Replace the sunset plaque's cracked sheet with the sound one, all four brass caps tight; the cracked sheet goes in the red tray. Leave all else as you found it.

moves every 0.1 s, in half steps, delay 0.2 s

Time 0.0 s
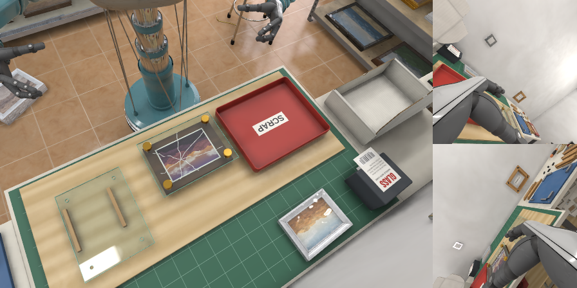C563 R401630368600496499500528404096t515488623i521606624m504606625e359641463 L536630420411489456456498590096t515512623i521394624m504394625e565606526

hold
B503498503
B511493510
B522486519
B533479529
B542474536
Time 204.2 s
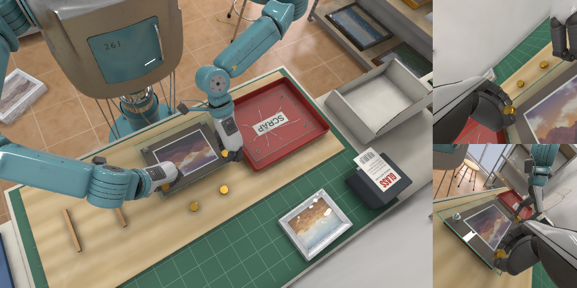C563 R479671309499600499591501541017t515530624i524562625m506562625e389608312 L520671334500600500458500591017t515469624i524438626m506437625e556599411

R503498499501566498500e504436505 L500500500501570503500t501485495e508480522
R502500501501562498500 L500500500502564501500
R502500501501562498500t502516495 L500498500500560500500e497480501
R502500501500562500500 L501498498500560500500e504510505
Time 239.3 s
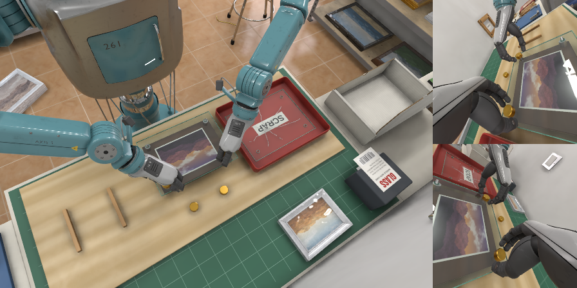C563 R479671311499600500598501480035t515522625i524572625m507571625e390593314 L521671335500600500522500598034t515478624i524429626m507429625e559596417

R498502499502430501500e493586493 L499500497500424500500
R497502501500424500500 L501498498500418500500
R499500502500414500500 L500500500500408500500
R501500503500406500500 L500500500498400499500e454510432
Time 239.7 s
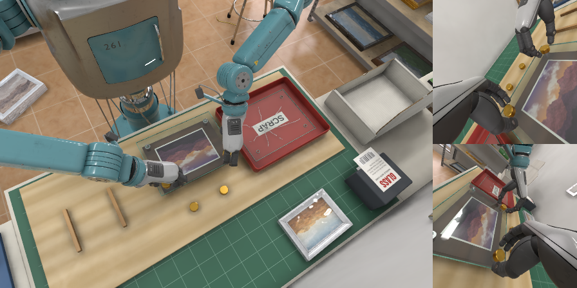C563 R479671311499600500597501526035t515522625i524572625m507571625e389607312 L521671334500600501472499596034t515478624i524429626m507429625e556599411

R502502501500400500500 L498502499498396499500
R500502500500398500500 L498500499501394498500
R500502500500396500500 L499502502503394499500e437518435
R501500498499408502500 L499502502501406498500
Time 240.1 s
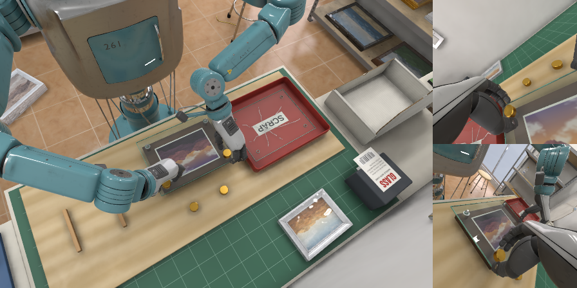C563 R479671311500600500559500581035t515522625i524572625m507571625e406614315 L521671334500600499416500554034t515478624i524429626m507429625e546602397

R500500500499446502500 L500500500500444500500
hold
R497500498497496501500 L500500500
R499500497
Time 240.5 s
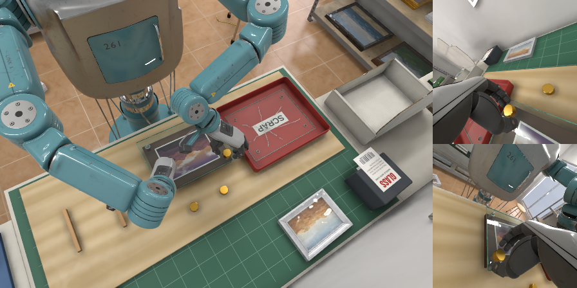C563 R479671311500600501511499599035t515522625i524572625m507571625e421615320 L521671334499600500400499503034t515478624i524429626m507429625e539605390

hold
hold
hold
hold
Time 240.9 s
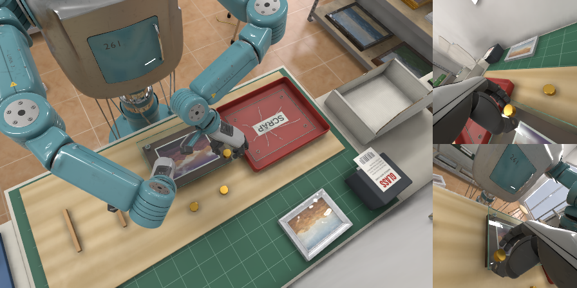C563 R479671311500600500510500599035t515522625i524572625m507571625e421615321 L520671334499600500400499504034t515478624i524429626m507429625e539605390

hold
R500502500
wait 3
Rt500505500i500496500m499496500 Lt500496500i500505500m500504500
Rt500506500i500495500m499495500 Lt500494500i500506500m500505500
Rt500506500i500495500m500495500 Li500506500
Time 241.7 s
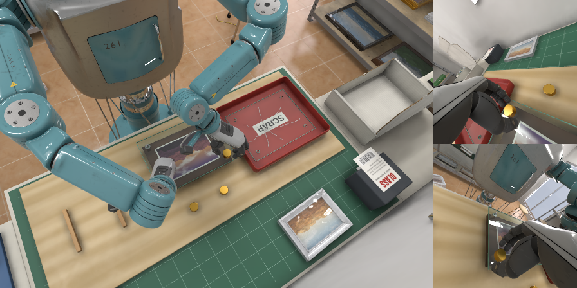C563 R479671311500600500510500599033t515523625i524571625m507570625e421615321 L521671334499600500400499504033t515477624i524430626m507429625e539605390

Rt500506500i500495500m500495500 Lt500496500i500506500m500505500
Rt500505500i500495500m500495500 Lt500496500i500506500m500505500
Rt500505500i500495500m500495500 Li500501500m500505500
Rt500500499i500494500m500500499 Lt499500500i499503499m499500500
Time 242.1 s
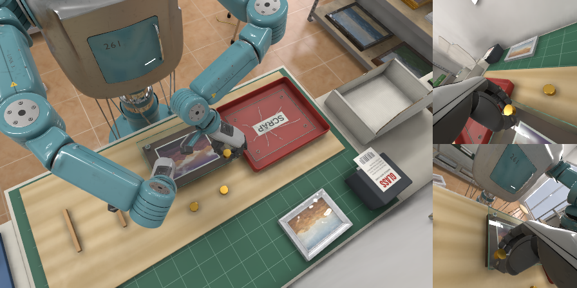C563 R479671311500600500510500599020t515529625i524565626m506564626e421615321 L521671334499600500400499504021t516472624i524436626m507436625e539605390

Rt500506498i499498499m500497498 Lt500493498i499506498m499502499
Rt501513496i499495498m500494497 Lt501488496i499509497m499505497
Rt501516496i498494498m500493498 Li499508498
R501500498500508500500t501513496i499495498m500494498 L500500500500508500500t501488497i498509498m500505498
R500498500500532500500i499494498e461494482 L500498500500532500500
R500498500500560500500 L500498500500558500500
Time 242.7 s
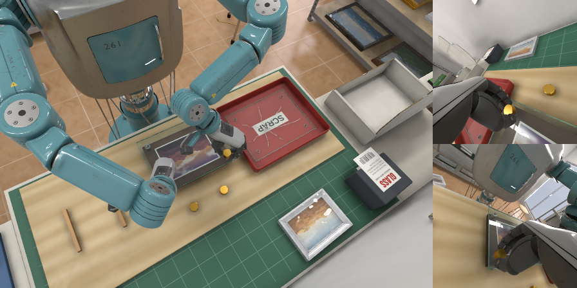C563 R479672311500600500511500599017t515531624i524563626m507563625e420615320 L521672334499600500400499504018t516470624i524437626m506437624e539605391

R501498498500582500500t502513496i499493498m499493497 L499500502500580500500t501487496
R503498499500594500500t502515496i498492498m499492497e397490471 L501500503500592500500i499509497e552478555
R503496499498598499500t502516495 L501498503500596500500t501487496m500505498
R503498499499598497500t502517495 L501500503500596500500t501485496i498510497m500506498
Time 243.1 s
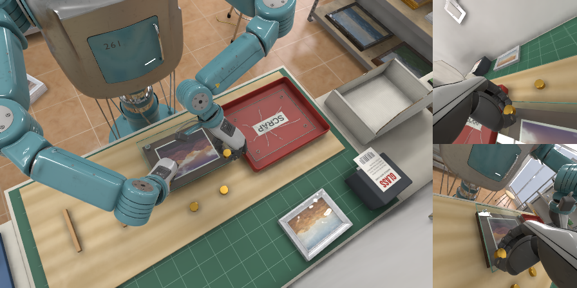C563 R479672310499600500554501584017t515531624i524563625m506563625e403613314 L521671334500600500412500548017t516470624i524437626m506437625e548601399

R502500497499596497500i499491497m500492497e432460494 L502500501499594502500i498511497m500507498e546490565
R501500498501582498500e461442498 L502500501499584502500
R501500498501548498500 L502500501500550500500t501485495i498511496
Lt500485495
